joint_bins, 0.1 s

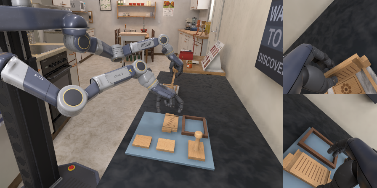R joints -31 62 -46 50 3 -70 55, 564 233 92, 16 4 -99, 96 23 17, 77, tips 15 1 125, 24 92 126, 6 93 125, -10 40 66, -21 39 60. L joints 77 73 -59 59 62 -75 -17, 480 628 140, -13 6 -99, -97 -20 12, 7, tips 15 -34 124, 24 -56 126, 6 -56 125, -10 -42 56, -22 -41 51. Torso joints 489. Camera 751 -496 477, -38 84 -39, 91 42 2

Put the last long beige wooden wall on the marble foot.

127 131 132 117 135 128 122 204 128 128 128 128 128 128 128 128 128 128 128 128 128 128 128 131 123 130 127 128 137 118 0 128 128 128 128 128 128 128 128 128 128 128 128 128 128 128 128
